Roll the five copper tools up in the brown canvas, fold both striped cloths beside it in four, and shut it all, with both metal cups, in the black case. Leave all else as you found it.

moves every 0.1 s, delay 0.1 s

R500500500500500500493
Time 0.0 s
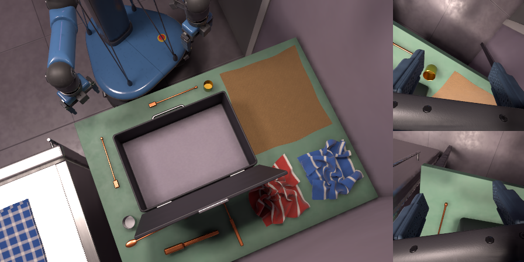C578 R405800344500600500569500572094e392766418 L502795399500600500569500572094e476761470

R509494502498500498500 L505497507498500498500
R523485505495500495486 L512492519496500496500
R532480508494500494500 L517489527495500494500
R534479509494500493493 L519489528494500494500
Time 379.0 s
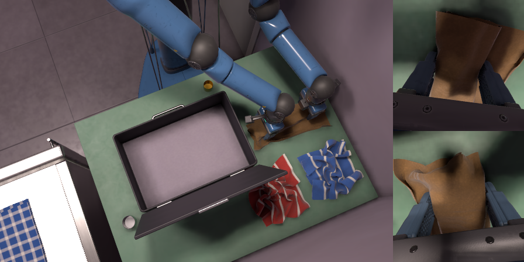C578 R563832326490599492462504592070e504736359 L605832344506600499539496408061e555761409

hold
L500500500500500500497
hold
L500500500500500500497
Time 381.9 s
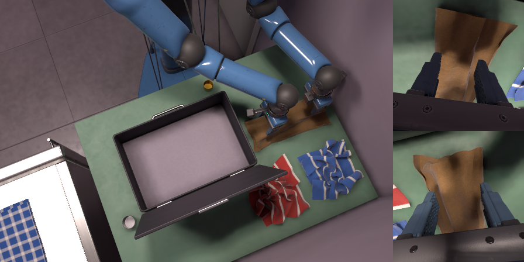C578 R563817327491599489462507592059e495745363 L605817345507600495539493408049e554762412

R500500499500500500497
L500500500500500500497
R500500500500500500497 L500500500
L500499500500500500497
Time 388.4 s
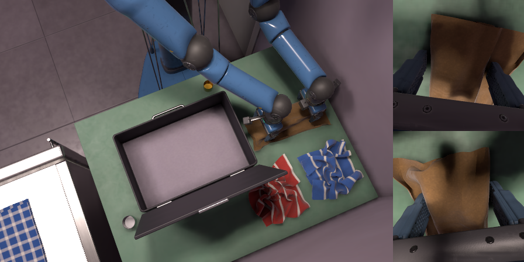C578 R563833327494600494461503592086e501739359 L606833345509600501539497408084e556761409

hold
hold
R500501499499500500493 L500501499499500499493
hold
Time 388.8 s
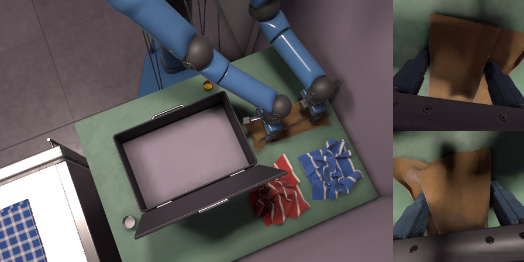C578 R563833327494600494461503592086e501739359 L606833345509600501539498408079e555761409

R500501498499500500492 L501501498499500500496
R501501498
hold
hold
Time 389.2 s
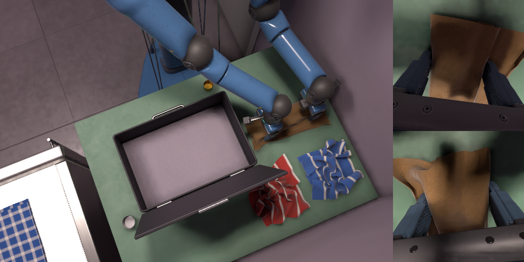C578 R563833327494600494461503592079e501739359 L606833345509600501538497408074e556761409

R501501498499500500493 L501501498499500499493
hold
R500501498500501499497 L500501499499500500497
hold
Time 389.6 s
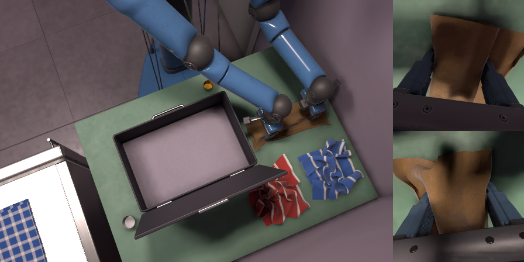C578 R563833326494600495462503592070e501739359 L606833345509600501538497408066e555761409

R500501499499500500500 L501501499500500499497
hold
R500501499499500500494 L501501498499500500493
hold
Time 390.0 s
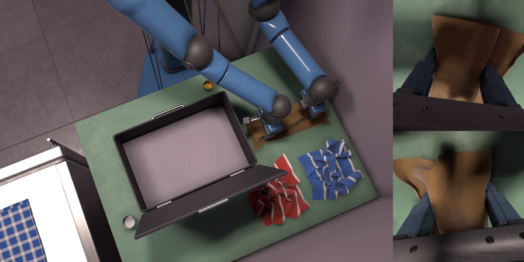C578 R563833326494600494462503592068e501739359 L606833345509600501538497408057e556761409

L500501500
hold
hold
hold
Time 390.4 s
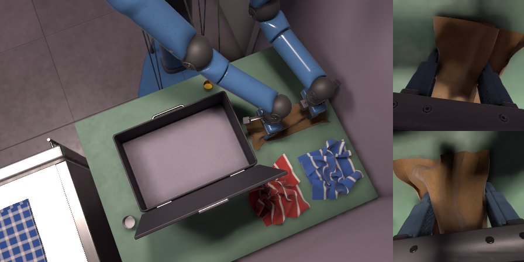C578 R563833326494600495462502593069e501738359 L606833345509600500538497408057e555761409

hold
hold
R500501500499499500493 L500501500500500499493
hold
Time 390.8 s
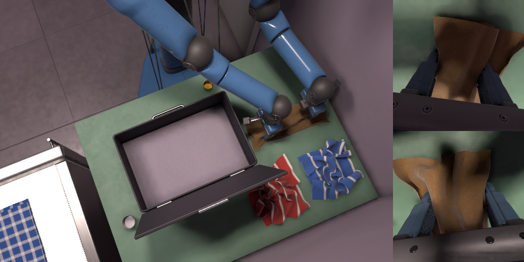C578 R563833326494600494462503592068e501738359 L606833345509600501538497408057e555761409

hold
hold
hold
hold
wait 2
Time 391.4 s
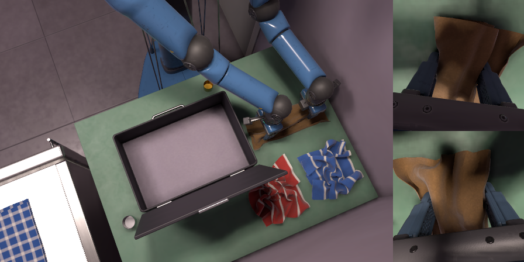C578 R563833326494600494462503592068e501738359 L606833345510600501539497408055e555761409

hold
R501501499 L501501499499500500500
hold
L500501500500500500493
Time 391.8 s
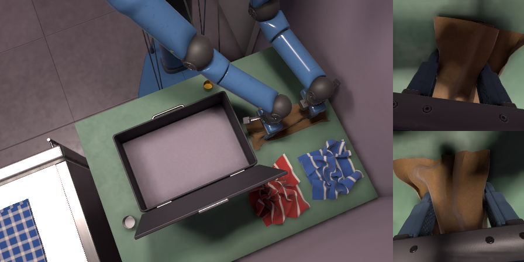C578 R563833326494600494462503592067e501738359 L606833345509600500539497408052e555761409

hold
L500500500500500500493
hold
hold
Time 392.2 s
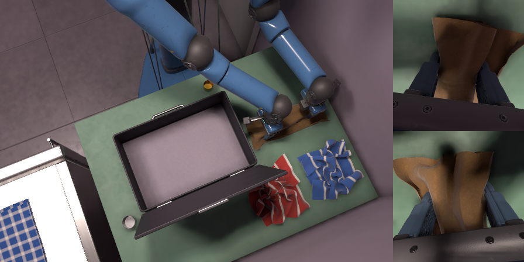C578 R563833326494600494462503592067e501738359 L606833345509600501539497408050e555761409

hold
L501501500500501500493
hold
hold
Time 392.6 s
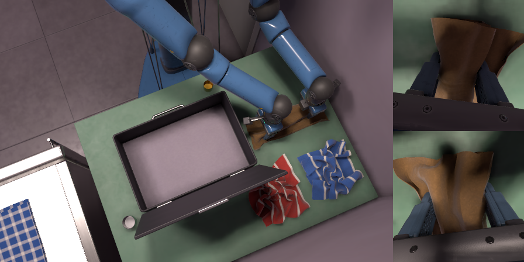C578 R563833326494600494462503592067e502738359 L606833345509600500539497408050e555761409

hold
hold
hold
hold
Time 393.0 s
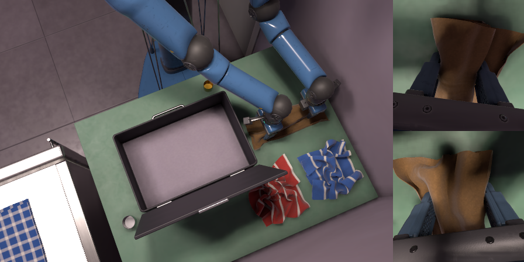C578 R563833326494600494462503592068e501738359 L606833345509600501538497408050e556761409

hold
hold
hold
hold
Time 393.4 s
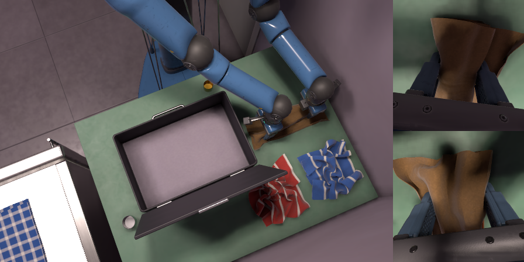C578 R563833326494600494462503592068e501738359 L606833345509600501538497408050e556761409

hold
hold
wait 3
L500500500499500499500
L501500499499500499493
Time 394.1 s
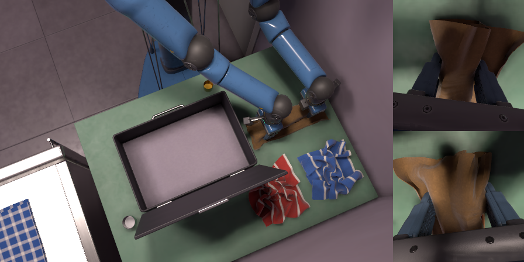C578 R563833326494600494462503592068e501738359 L606833345509600500539496408048e555761409

L500501499500500500500
hold
hold
hold
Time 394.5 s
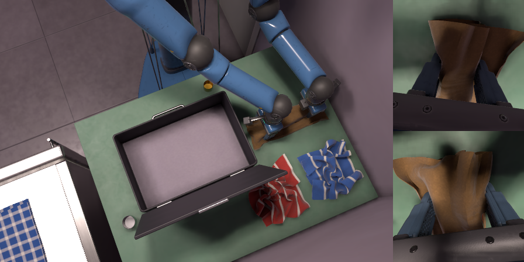C578 R563833326494600494462503592068e501738359 L606833345509600501539497408047e555761409

hold
hold
hold
hold
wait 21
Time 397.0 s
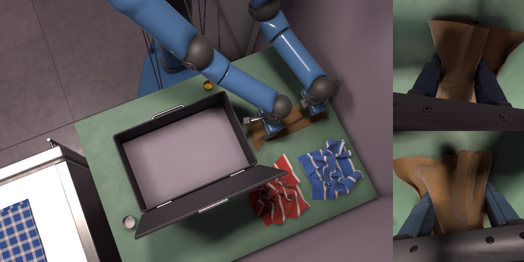C578 R563833326494600494462503592068e501738359 L606833345509600501539497408047e555761409

hold
hold
hold
hold
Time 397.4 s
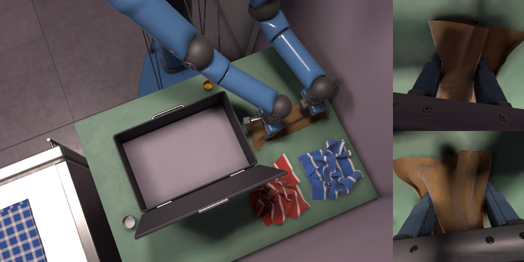C578 R563833326494600494462503592068e501738359 L606833345509600501538497408047e555761409

hold
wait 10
R500498500 L500498498
R500496500 L500496498
R500494500 L500494499
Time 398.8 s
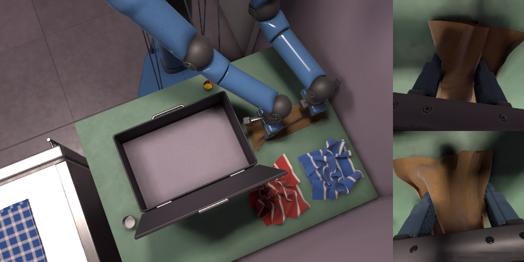C578 R563832326494600494462504592068e500740359 L606832345509600500538497408047e555761409

R500493501 L499493500
R500494501 L499493501
R500494501 L500494501
L500497500
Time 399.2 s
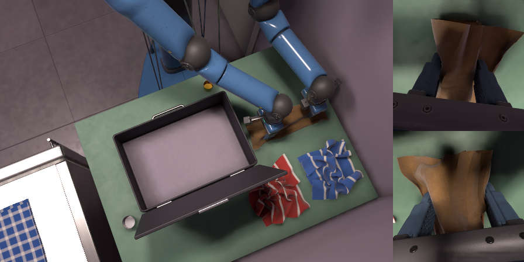C578 R563830326494600494462504592068e499741360 L606830345510600500538497408047e555761410

hold
hold
hold
hold
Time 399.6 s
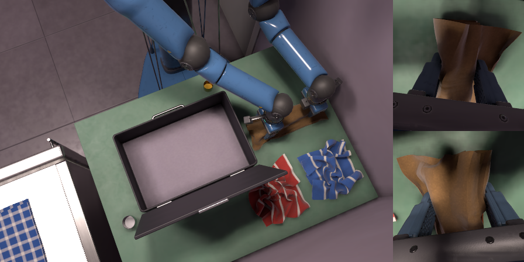C578 R563830326494600494462504592068e499741360 L606830345509600500538497408047e555761410

hold
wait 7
R500501501 L499501500
R500503501 L499503500
R500504500 L500504500
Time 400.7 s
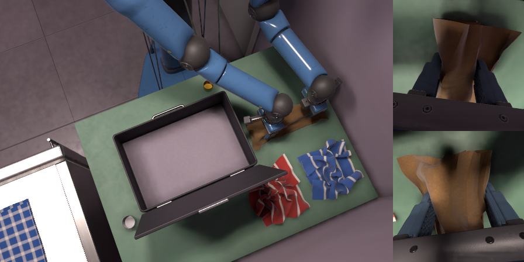C578 R563830326494600494462503592068e499741360 L606830345509600500538497408047e555761410

R500504500 L500504500
R500504500 L500504500
R500504501 L500503500
L499501500
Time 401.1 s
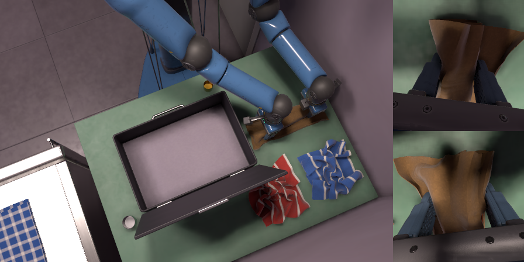C578 R563832326494600494462503592068e501739359 L606832345509600500539497408047e555761409

L499500500
hold
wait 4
L500498500500500500529
hold
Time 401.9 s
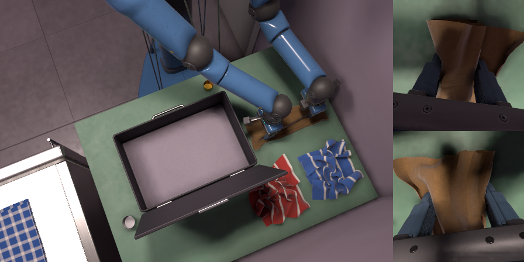C578 R563833326494600494462504592068e501739359 L606833345510600500539497408047e555761409

L500496500500501500531
L499489500
L499482500500500500515
L500480500
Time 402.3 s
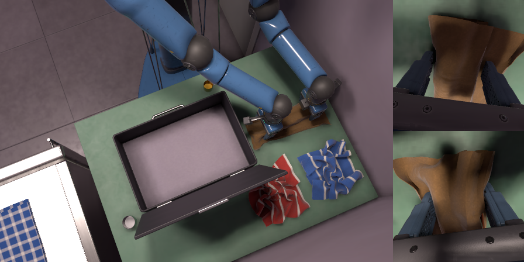C578 R563833326494600494462503592067e501739359 L606829345510600500538497408078e555761410

R500500500500500500493 L500480500
L500479500
L499480502499500500500
L493486509493500500500
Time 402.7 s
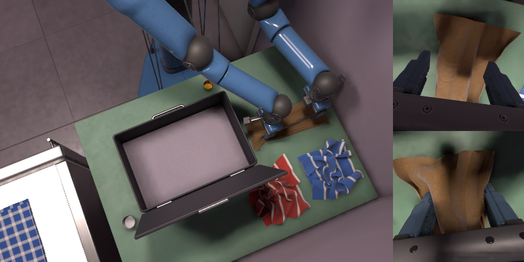C578 R563833326494600494461503592067e501739359 L606820345510600500538496408078e554762411

L486491516487501500500
L483493519484501500500
R499499500 L483493520484501500500
L483493520484502500500
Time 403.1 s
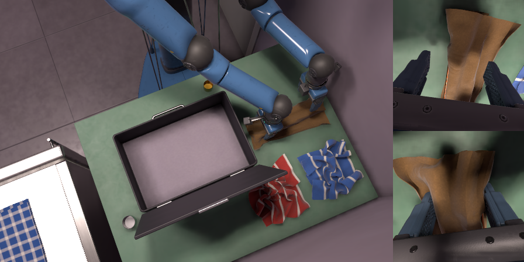C578 R563833326494600494462503592067e501739359 L600816352510598481537478410078e542763427

L484493517485501500500
L490495510491500499500
hold
L500501500
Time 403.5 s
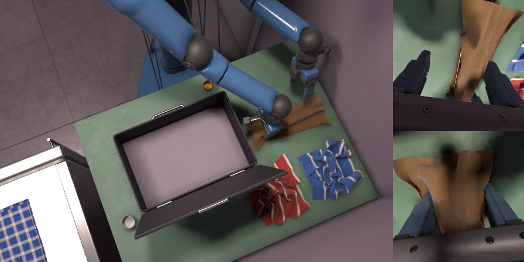C578 R563832326494600494462503592067e501739359 L595813358510593464536463414078e533761436

L501501500500500501500
hold
R500500500
hold
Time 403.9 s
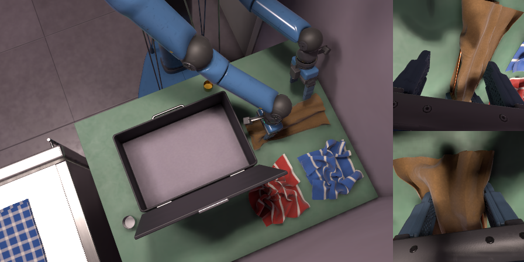C578 R563833326494600494461503592067e501739359 L595813358509593464536463414078e533761436

hold
hold
hold
hold
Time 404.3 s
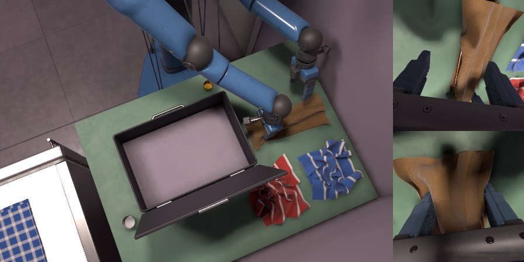C578 R563833326494600494461503592067e501739359 L595813358509593464536463414078e533761436

hold
hold
hold
hold
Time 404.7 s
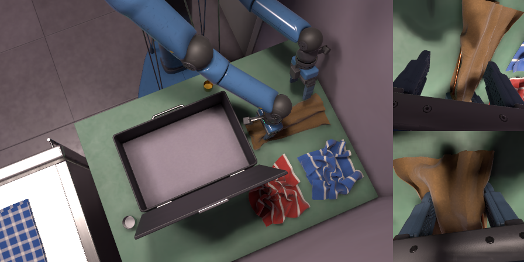C578 R563833326494600494461503592067e501739359 L595813358509593464536463414078e533761436

hold
hold
R500499500500500500490 L501497498500500500497
R500498500500500500524 L503495496
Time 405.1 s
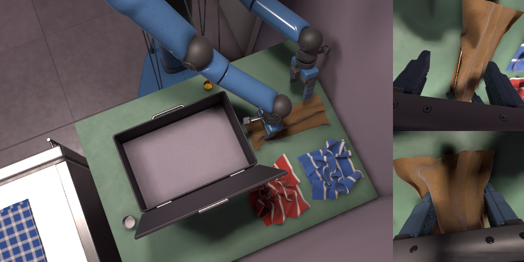C578 R563833326494600494461503592065e501739359 L595813358509593464536463414078e534762436

L504494495
R500497500 L504494495
R500490500 L507493490503500499500
R499483501 L510493485507499499481
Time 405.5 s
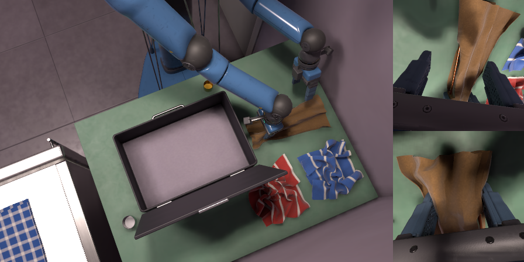C578 R563831326494600493461504592061e499740360 L597811355509593464536464414075e537762432

R499481501 L512493483509499499500
R500480500 L513492482509499499488
R500480500 L512492483509499499500
R500480499500500500482 L511492483508499499496
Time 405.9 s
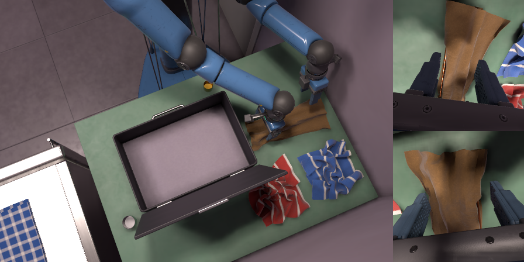C578 R563822326494600494461504592089e495744362 L602807347512597477537474411050e547763421

R501478493498500500500 L511493483507499499500
R502478487496501501465 L512495483506499499495
R503478485495501501500 L511496482505499499500
R504478484495500501460 L511496482505499499495
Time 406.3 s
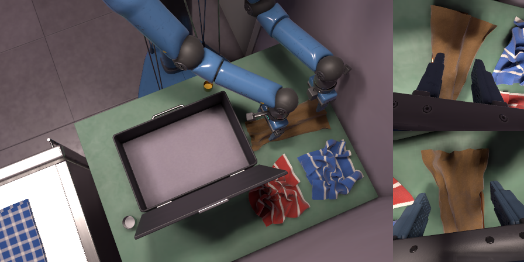C578 R564813322494599490462507592073e495744361 L607805340513598487538483409041e555761410

R504478484495500501470 L512496483505500498500
R503479485495500501500 L510496484505500499500
R501487491 L506497491
R500495498499500500500 L502498497
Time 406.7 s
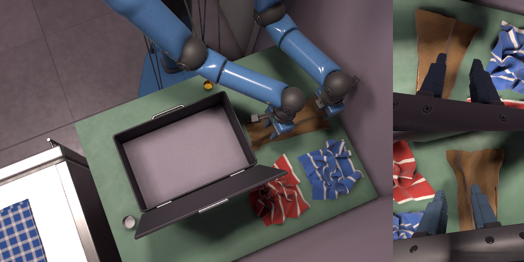C578 R565804316493598483462513591036e497742360 L612803332515599495538490408036e560759401

hold
R500500501
R500501500
R500505500e501505500 L500505500e500505500
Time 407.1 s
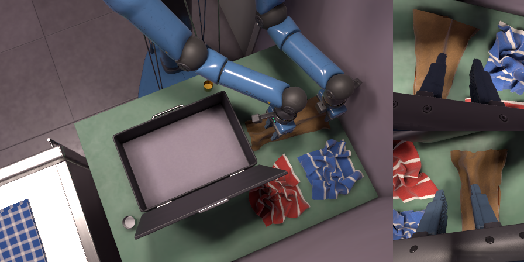C578 R565803316493598482462514591036e497742360 L612803332515599495538490408036e560759401

R500513500e500513500 L500514500e500514500
R500520500e500519500 L500520500e500520500
R500524500e500521500 L500523500e499521500
R500523500e501520500 L500523500e499521500
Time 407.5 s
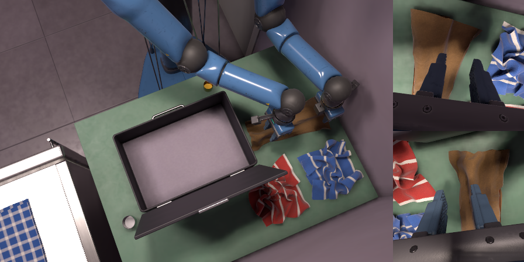C578 R565810316493598482462514591036e497749360 L612810332515599495538490408036e560766401

R500518500e500520500 L500519500e500520500
R500510500e500517500 L500511500e500516499
hold
hold
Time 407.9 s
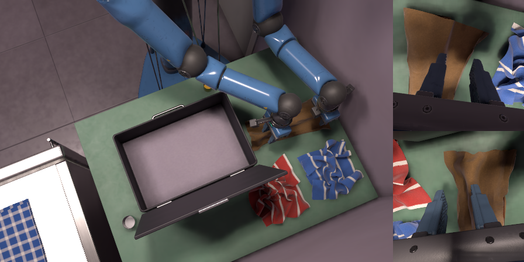C578 R565817315493598482462514591036e497756360 L612817332515599495538490408036e560773401

hold
hold
hold
R500502500 L500502500
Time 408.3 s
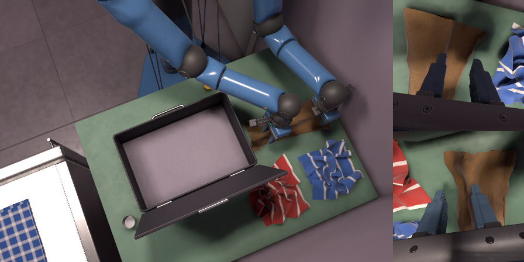C578 R565817315493598482462514591036e497756360 L612817332515599495538489408036e560773401

R500507500e500507500 L499507500e500507500
R500512500e500514500 L499512500e500514500
R500513501e500515500 L500512501e500515500
R500507500e500508500 L501506500e500508500
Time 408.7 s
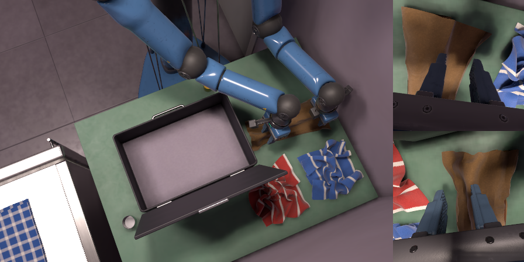C578 R565821316493598482462514591036e497761360 L612821332515599495538490408036e560777401

L500502500
hold
hold
hold
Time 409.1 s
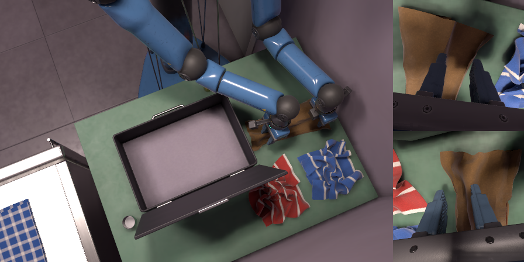C578 R565822315493598482462514591036e497761360 L612822332515599495538490408036e560778401

R496503493502498505496 L502502495504506500500
R492505485504495510493 L505505490508512501500
R491505481505494511500 L506506488509513501500
R491505482505495511500 L505506489508512501500
